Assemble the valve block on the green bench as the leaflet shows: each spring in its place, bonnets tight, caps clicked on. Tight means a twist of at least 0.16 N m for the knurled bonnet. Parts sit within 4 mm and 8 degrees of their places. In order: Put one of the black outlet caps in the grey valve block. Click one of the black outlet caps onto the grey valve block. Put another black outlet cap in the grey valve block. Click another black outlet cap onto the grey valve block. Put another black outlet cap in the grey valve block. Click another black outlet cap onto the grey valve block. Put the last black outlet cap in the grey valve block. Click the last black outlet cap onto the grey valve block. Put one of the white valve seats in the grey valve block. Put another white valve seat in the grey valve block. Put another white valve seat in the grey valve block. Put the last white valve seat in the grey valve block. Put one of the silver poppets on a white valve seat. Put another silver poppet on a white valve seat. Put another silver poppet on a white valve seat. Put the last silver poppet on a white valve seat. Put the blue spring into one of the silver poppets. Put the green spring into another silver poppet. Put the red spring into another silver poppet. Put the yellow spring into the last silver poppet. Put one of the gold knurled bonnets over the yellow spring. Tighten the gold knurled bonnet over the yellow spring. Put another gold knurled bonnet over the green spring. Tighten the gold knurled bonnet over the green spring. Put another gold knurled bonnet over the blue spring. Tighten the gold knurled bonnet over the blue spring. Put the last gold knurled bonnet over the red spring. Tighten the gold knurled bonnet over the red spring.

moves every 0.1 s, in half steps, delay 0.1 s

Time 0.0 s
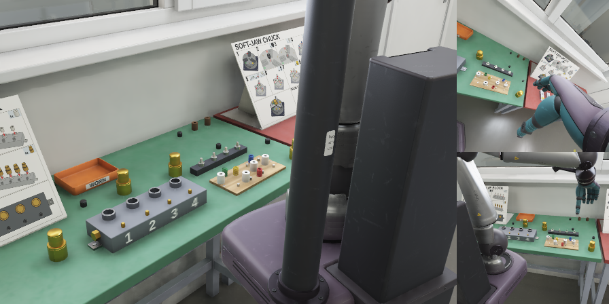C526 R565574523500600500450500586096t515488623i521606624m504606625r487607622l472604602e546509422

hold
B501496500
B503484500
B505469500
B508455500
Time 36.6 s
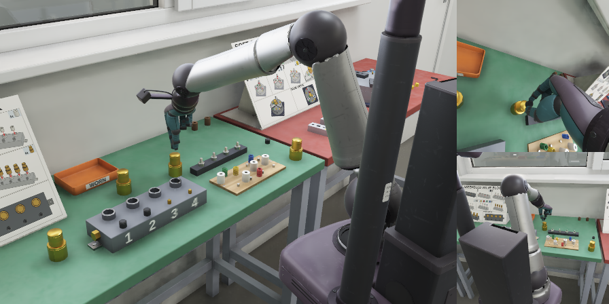C526 R469637534500600501469499595004t515532625i516559626m506545565r490542559l478541553e543548458

R506500368500496500500
R506502368500494500500
R506504368
R506508370498496498500
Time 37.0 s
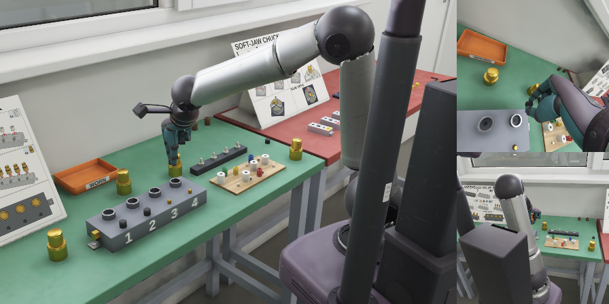C526 R469637512500600501466499594004t515532625i516559626m506545565r490542559l478541553e552545450

R506514376498496498500
R506522396
R506528422
R504524454500500500500
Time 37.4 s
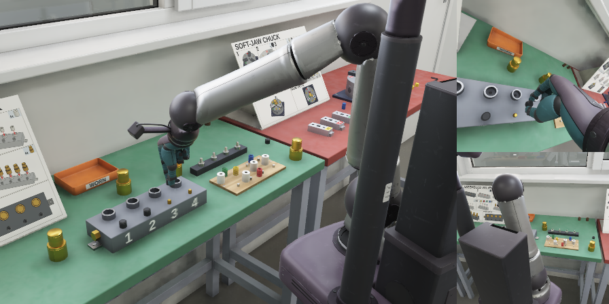C526 R470639490500600500464500593004t515532625i516559626m506545565r490542559l478541553e558543447

R502516478
R502508496
R502504500
hold
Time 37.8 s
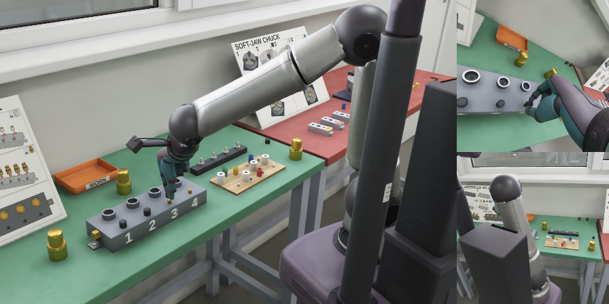C526 R471642485500600500464500593004t515532625i516559626m506545565r490542559l478541553e557544446

hold
hold
R502504502
R502508504500500502500
R502512504
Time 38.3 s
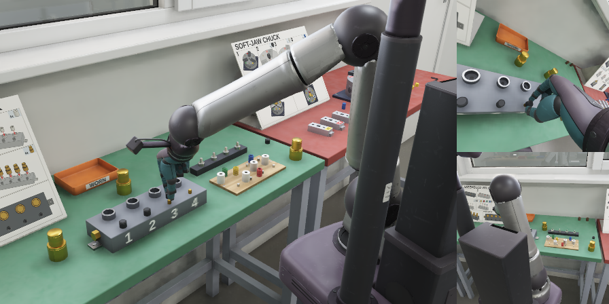C526 R471643485500600500464500593004t515532625i516559626m506545565r490542559l478541553e557544446

R502510504
R502510502
R502512500
R502512500
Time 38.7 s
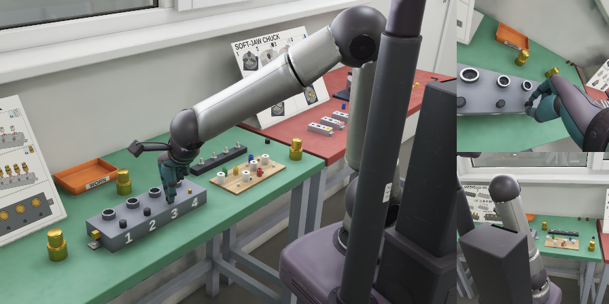C526 R471645485500600500464500593004t515532625i516559626m506545565r490542559l478541553e556544445

R502510500
R502506500
hold
hold
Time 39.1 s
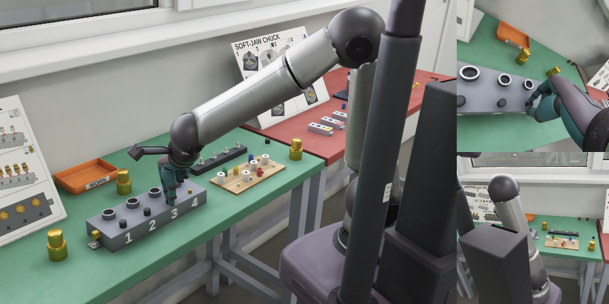C526 R471647485499600500464500593004t515532625i516558626m506545565r490542559l478541553e554544445

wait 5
Rt501504499i501495499
Rt500499500i500499500
Rt500498500i500502500
Rt500496500i499504500
Rt500492500i499511499m500500502r500500502l500500501
Rt500494500i499509499m500501503l500500503
Rt500499499i500505499m500499506l501498505
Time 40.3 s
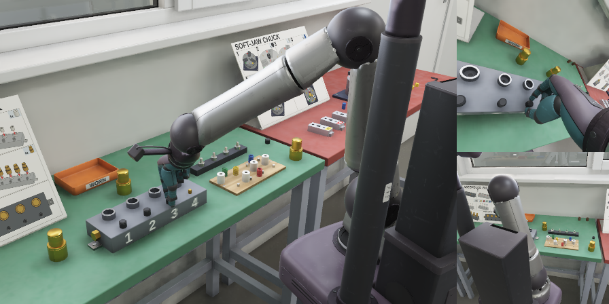C526 R471647485499600500464500593012t515527625i515564626m506545566r490541559l478541553e554545445

Ri500500499r500500502l501498504
R502494500i500499500m500499504r500500502l501499503
R502484500i500499500r500500502l500500502
R504476496m500500502r500500502
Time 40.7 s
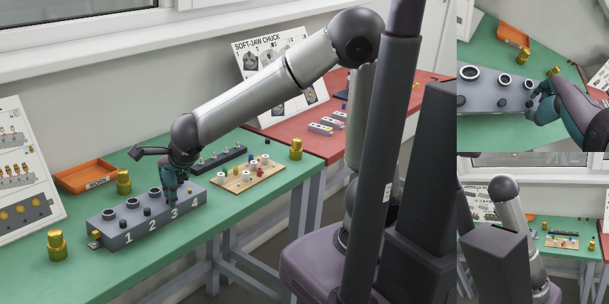C526 R471647485499600500464500593015t515526624i515568625m507543572r490541562l479539558e554545445

R508472488r500500502
R510476480
R514484472r500499501
R514494474500500498500r500499501
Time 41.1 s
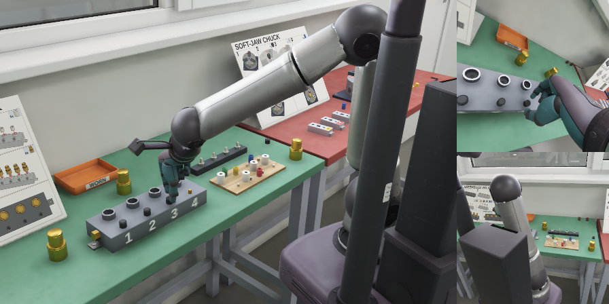C526 R471643484499600500464500593014t515526624i515568625m507543573r490541565l478539559e558544446

R512506482
R506514492r500500501
R504516496
R502516498
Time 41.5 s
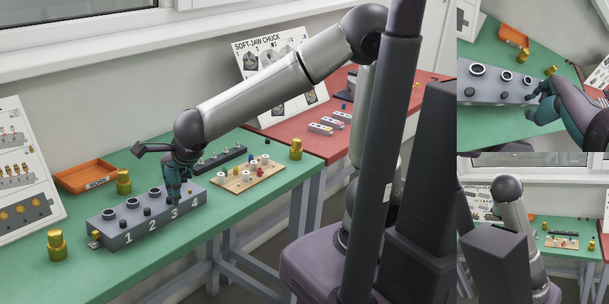C526 R473643480500600500464500593014t515526624i515568625m507543573r490540566l478539559e559543446

R504518496
R504518496
Ri500499501
hold
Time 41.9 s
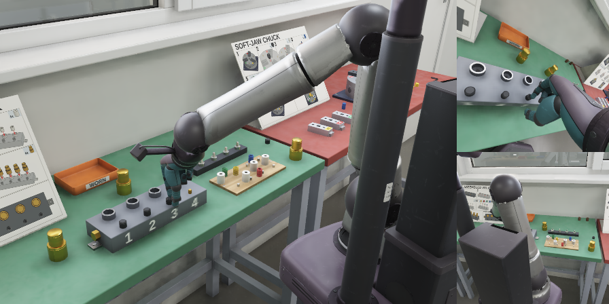C526 R473644480499600501464499593015t515526624i515568625m507543574r490540566l478539559e559543445

Ri501498501
R504518498
hold
R504516498i501498500
R504500498
R506486502
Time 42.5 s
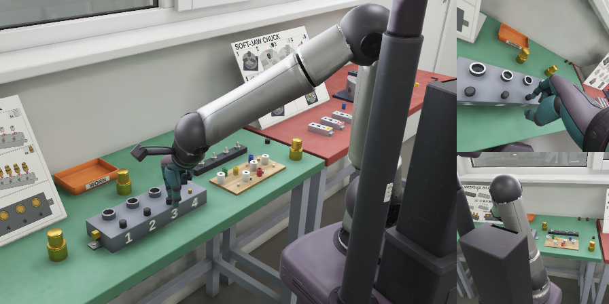C526 R473644480499600502464498593014t515526624i515568626m507543574r490540566l478539559e559543445

R518478524496502498500i501497500
R532476552498506500500i500499500
R550482584498518500500
R560490604500530500500i499501500
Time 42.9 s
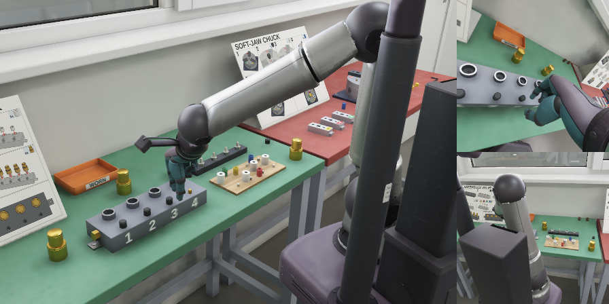C526 R476641485500600500466500594014t515526624i516566626m507543574r490540566l479539559e562543447

R568494614500542500500
R570496618500550500500
R572496618500558500500
R570498618500562500500
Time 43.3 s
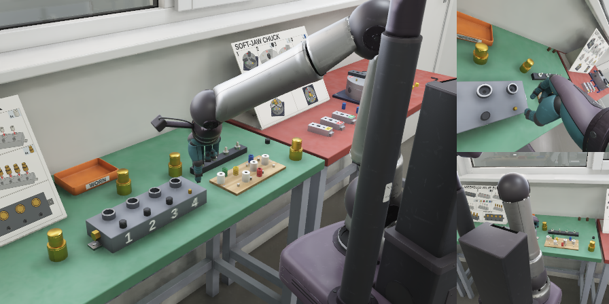C526 R487640504500600500490500600014t515526624i515567626m507543574r490540566l478539559e564542450

R570500616500566500500e444512498
R568500614502566500500
R568500612502568500500
R566500610502568500500
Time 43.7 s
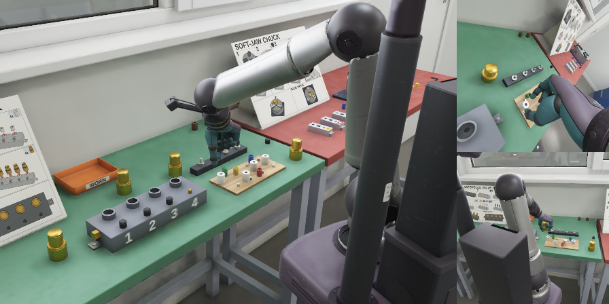C526 R498640524500600500529500596014t515526624i515567626m507543574r490540566l478539559e556544450

R566500610500570500500
R566502610500570500500
R566504610500568498500
R568504612500568500500
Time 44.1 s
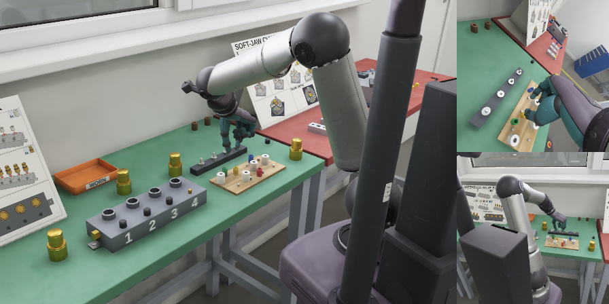C526 R509640543500600500565500576014t515526624i515567626m507543574r490540566l478539559e542548455

R568506614500566500500
R570506616502564500500
R570508616502560500500
R572510616500556500500
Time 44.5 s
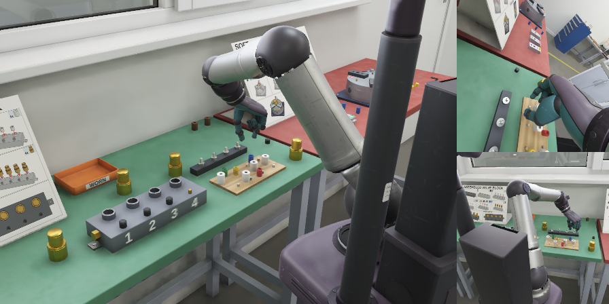C526 R521641563500600500589500545014t515526624i515567626m507543574r490540566l478539559e528557468

R570514616500550500500
R568520612500542500500
R558526594502528500500
R546530570
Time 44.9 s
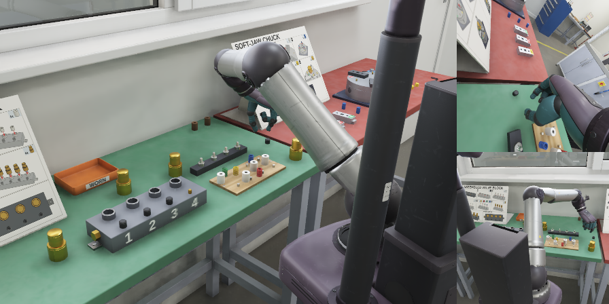C526 R532644583500600500598500518014t515526624i515567626m507543574r490540566l478539559e522570489

R528526540
R512518518
hold
R500504500500500500500
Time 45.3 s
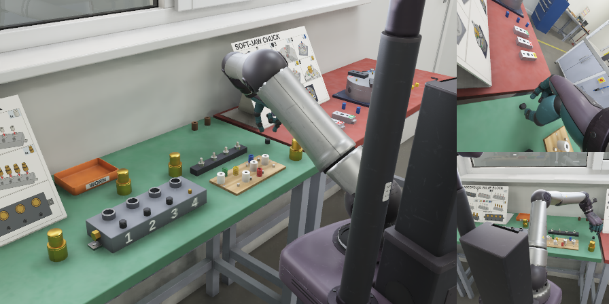C526 R536648590500600500599500514014t515526624i515567626m507543574r490540566l479539559e523576498

hold
hold
hold
R504508498
R504518498
